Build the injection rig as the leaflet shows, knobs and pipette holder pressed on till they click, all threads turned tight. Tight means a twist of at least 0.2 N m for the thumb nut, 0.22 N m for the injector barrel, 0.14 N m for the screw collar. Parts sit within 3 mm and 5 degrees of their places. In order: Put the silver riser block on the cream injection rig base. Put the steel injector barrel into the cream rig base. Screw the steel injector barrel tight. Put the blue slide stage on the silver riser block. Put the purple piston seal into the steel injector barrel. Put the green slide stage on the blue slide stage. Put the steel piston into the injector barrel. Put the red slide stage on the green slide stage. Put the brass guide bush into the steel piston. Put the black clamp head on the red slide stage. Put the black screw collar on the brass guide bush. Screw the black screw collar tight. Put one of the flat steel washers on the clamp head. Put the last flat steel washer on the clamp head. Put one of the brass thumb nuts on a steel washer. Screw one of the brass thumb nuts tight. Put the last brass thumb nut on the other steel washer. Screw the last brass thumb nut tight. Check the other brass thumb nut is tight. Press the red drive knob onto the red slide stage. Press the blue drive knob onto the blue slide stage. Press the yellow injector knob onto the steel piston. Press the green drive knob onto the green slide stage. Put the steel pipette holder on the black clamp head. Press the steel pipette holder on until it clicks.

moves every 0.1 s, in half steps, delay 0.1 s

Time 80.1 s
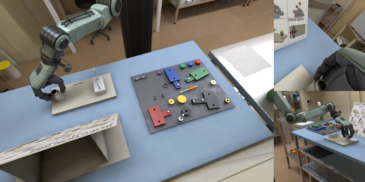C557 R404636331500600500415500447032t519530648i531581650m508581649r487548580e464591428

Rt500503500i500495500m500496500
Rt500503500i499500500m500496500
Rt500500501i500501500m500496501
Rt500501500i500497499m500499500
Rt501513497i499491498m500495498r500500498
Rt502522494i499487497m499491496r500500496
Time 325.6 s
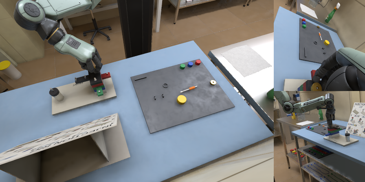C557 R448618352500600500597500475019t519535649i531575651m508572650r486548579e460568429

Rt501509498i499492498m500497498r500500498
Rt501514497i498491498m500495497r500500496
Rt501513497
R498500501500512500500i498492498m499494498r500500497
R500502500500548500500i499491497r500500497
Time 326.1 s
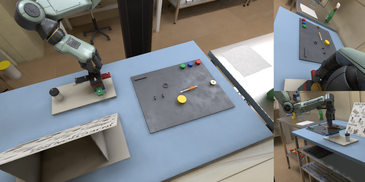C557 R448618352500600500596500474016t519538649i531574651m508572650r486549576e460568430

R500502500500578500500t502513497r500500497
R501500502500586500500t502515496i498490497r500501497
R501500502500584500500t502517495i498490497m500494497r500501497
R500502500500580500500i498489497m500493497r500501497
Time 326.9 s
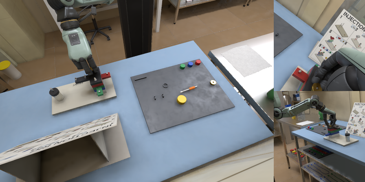C557 R448618353501600500516500401014t518538649i531572650m508571649r486550569e478579457

R502500499501560502500
R502502499501558502500
R502502499500558500500
R503500501500558500500
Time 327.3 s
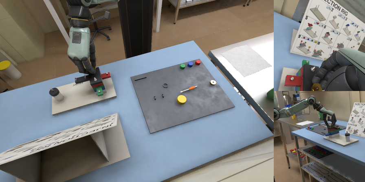C557 R448618353501600500470500405015t519537649i531572650m508570649r486552568e481579462

R502500499501558502500
R504502498501560502500
R504502498501562502500
R504502498501564502500
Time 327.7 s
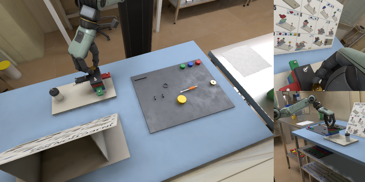C557 R448618353500600500431500428015t518538649i531572650m508571649r486552568e482579459

R504502498500564500500
R503502497502568499500
R503502497502574499500
R503502497503578501500
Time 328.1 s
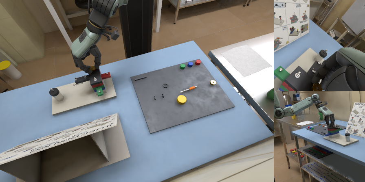C557 R448618353501600499404500472015t518538649i531572650m508571649r486552568e483577448

R503502497504582500500
R502502495504586498500
R502500495502566499500
hold
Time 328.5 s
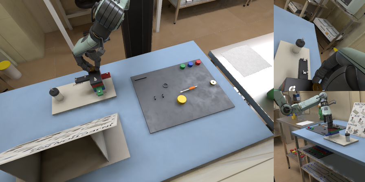C557 R448618353500600499406500533015t518538648i531572650m508571650r486552568e483572431

R501500497502506499500
hold
Ri498490497m500494498
Rt502508498i499495499m500497499
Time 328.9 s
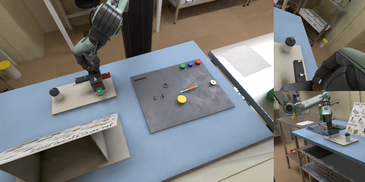C557 R448618353500600500408500539015t518538649i531572650m508571650r486552568e482571430

R501500497500496500500t499500500i500500499m500499500
R501502497500494500500t500499500i500500499m500501500
Rt500499500i500501500
R501500497502494499500m500501500
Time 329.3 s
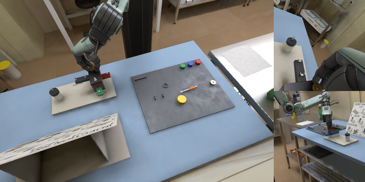C557 R448618353500600500407500537018t517536649i531574650m507573650r486552568e483572430

R501500497502492499500t500499500i500501500m500502500
R502502499500472500500t501495500i500505500m500506500r500499501
R502500499500438500500i500506500m500508500r500498505
R501500502500420500500t502497500m501507499r500497508
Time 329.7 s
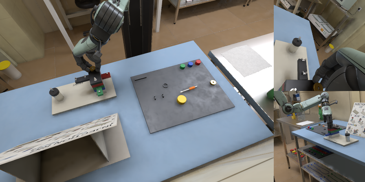C557 R448618352500600501401500512027t518532649i531579650m507579650r486551569e483574437

R500500504497418499500t501500500i500501500m501503500r500497508
R499500503497420499500t501501500m501500500r500499506
R498500501498426501500m500498500r500500504
R498502501498432501500
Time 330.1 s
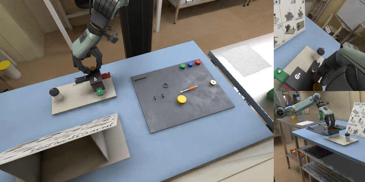C557 R448618352500600501412500453029t519532649i531580650m508581650r486549578e483578454

R499502503497436499500
R499500503497438499500
R499500503500440500500
R500500500500442500500
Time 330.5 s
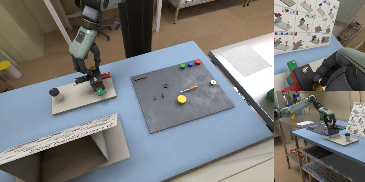C557 R448618353500600501444500417028t519532649i531580650m508580650r486549579e482579461

R500502500499444498500
R498500501497444499500
R498500501497442499500
R498500501499440498500
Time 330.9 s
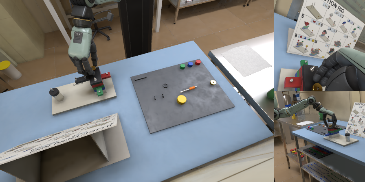C557 R448618353500600500485500401028t519532649i531580650m508580650r486549579e480579461

R498500501502440499500
R497500499500436500500
R499502498499432498500
R499500498501430497500
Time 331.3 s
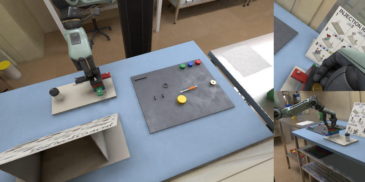C557 R448618353500600499534499406028t519532649i531580650m508580650r486549579e475578453

R498500501502426499500
R498500501502420499500
R499500498502414499500
R499500498502412499500
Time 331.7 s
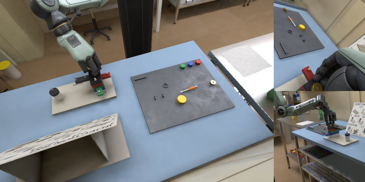C557 R448618352500600499582500443028t519532649i531580650m508580650r486549579e465573439

R499498498502424499500
R500498500502460499500
R501498502
R501498502503500501500
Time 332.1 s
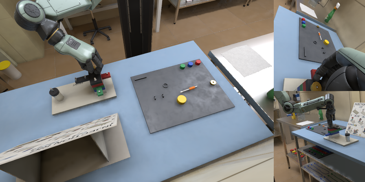C557 R448618352500600499597499475028t519532649i531580650m508580650r486549579e460568429

hold
hold
Rt500503500i500495499m500498500
Rt500505500i500493499m500495500
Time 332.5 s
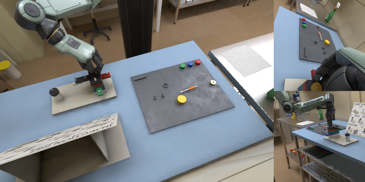C557 R448618352500600500597500475027t519533649i531579650m508580650r486549579e460568429

Rt500505500
Rt500505500i499500500m500495500
Rt501500500m500495500
R500500500t500499500m500495500
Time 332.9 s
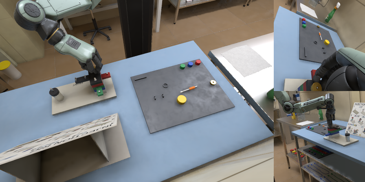C557 R448618352500600500597500475019t519537649i531576650m508574650r486549579e460568429

Rt500503499i500499500m500500499
Rt501510497i500495499m500498498r500500499
Rt501513497i500494499m500497498r500500496
Rt501510498i499496499
R500500500500514500500t501511498i499495499m500496499r500500497
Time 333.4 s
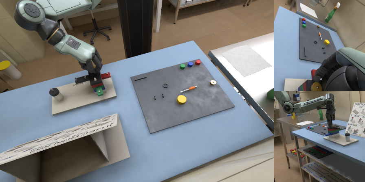C557 R448618352500600500597500475017t519538648i531575650m508573649r486549577e460568429

R501500502500550500500t501512497i499494498m499495498r500500497
R503500501500580500500t501513496r500500497
R503500501500586500500t502514496i498492498m500494498r500501497
R503500501498584501500t503517495i498492498m500494498r500501497
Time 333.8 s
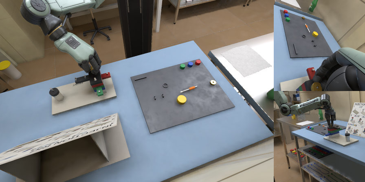C557 R448618353500600501577500437015t518539649i531574650m507572649r486549573e467574442

R502500499498580501500i498492497r500501497
R502500499498574501500r500501497
R502500499498570501500r500501497
R504500498498568501500
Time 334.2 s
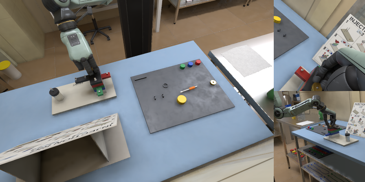C557 R448618353500600500528500404015t519539649i531574649m508571649r486550569e476578455

R504500498500564500500
R504500498501560502500
R504500498499558503500
R503500497499558503500
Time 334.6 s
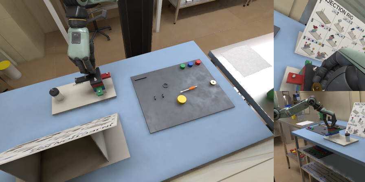C557 R448618353500600501480501402015t518539649i530574649m508571649r486551568e481579462

R501500497500558500500
R501500497500560500500t504518495r500501500
R503500497501560502500
R503500497501562502500
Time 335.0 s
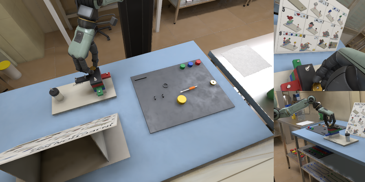C557 R448618353501600500439501421015t518539649i530574649m508571649r486551567e482579461

R503500497501564502500
R502500495501564502500
R500500496500568500500
R500500496502574499500
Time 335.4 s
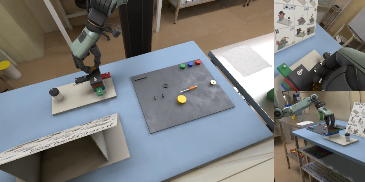C557 R448618353500600500409500460015t518539649i530574649m508572649r486552568e483578452

R500500496503580501500
R500500496503584501500
R500500496502586499500
R500500496502562499500
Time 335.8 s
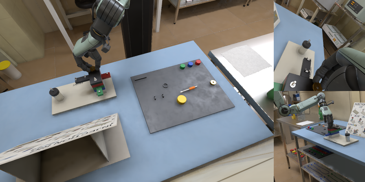C557 R449618353500600499402501521015t518539649i530575649m508572649r486552568e483573434

R498500496503526501500t505517495i499491498
hold
hold
R498500496500498500500t505515495i498492497m500494498
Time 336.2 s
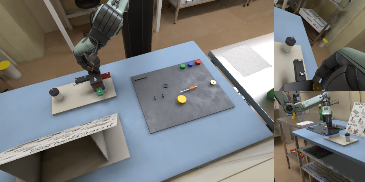C557 R449618353500600500408500539015t518539649i531574650m508572649r486552568e483571430

R498500496500496500500t502507498i499497499m500497499
R498500496500496500500t499500500i500501500m500501500
R498500496500494500500t500499500
R499500498500494500500i500501500m500501500
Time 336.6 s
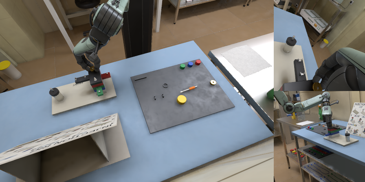C557 R448618353500600500407500537017t517538649i531575650m507573649r486552568e483572431

R499500498500488500500t501500500i500501500m500501500
R499502498500458500500t501499500i500502500m500502500
R500500500500428500500t501495500i500505500m500506500r500499502
R501500502500418500500t501494500i500504500m501506500r500498506
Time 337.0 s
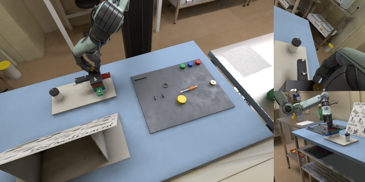C557 R448618352500600500401500514021t518536649i531577650m507576650r486552568e483575439

R501500502500418500500t501496500i500502500m501505500r500497508
R499500503498422501500t501499500m501501500r500498508
R498500501497430499500r500499506
R501502502497434499500t500501500m500499500
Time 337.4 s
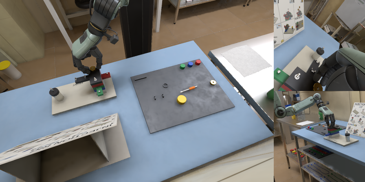C557 R448618353500600501411500455030t519531649i531580650m508581650r486549577e482579455

R501500502498436501500r500500502
R499500503498438501500
R498500501499442498500
R498502501499442498500
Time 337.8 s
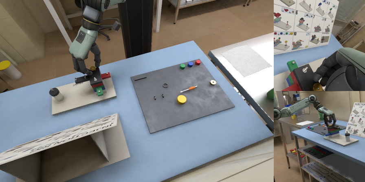C557 R448618353499600501443500418029t519532649i531580650m508580650r486548579e482579461

R498502501499442498500
R498500501499442498500
R500500500499442498500
R500502500500442500500
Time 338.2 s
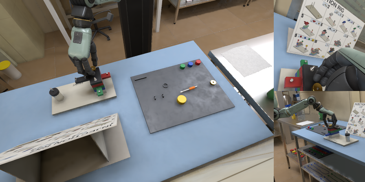C557 R448618353500600500484500401029t519532649i531580650m508580650r486548579e480579460

R497500499500440500500
R498500501499434498500
R497500499499432498500
R497500499502428499500
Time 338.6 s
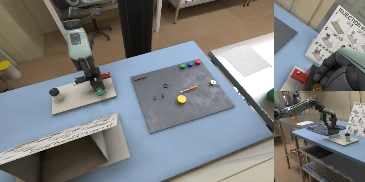C557 R448618353500600499533499406029t519532649i531580650m508580650r486548579e474578452

R500500500502422499500
R499500498502418499500
R499500498502414499500
R499498498502412499500
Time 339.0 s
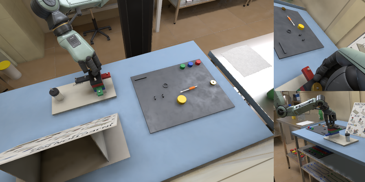C557 R448618352499600499581500442029t519532649i531580650m508580650r486549579e464572437

R500498500502438499500
R500498500504474498500
hold
R501498502
